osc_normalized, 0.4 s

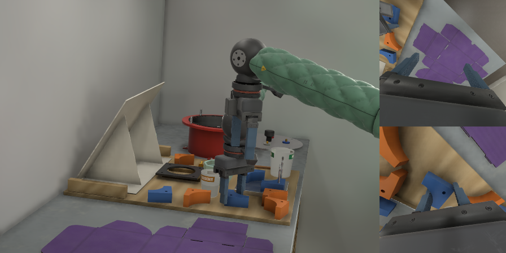R 772 -35 32, 0 0 -100, 88 47 0, 49. L 824 199 234, 0 0 -100, 0 100 0, 110. Base. Camera 1236 1571 576, -20 -96 -21, -98 19 7

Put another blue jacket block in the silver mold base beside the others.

[-0.001, -0.002, 0.058, 0.001, 0.004, 0.000, 0.29, 0.000, 0.000, 0.000, 0.000, 0.000, 0.000, -1.00, 0.000, 0.000, 0.000]
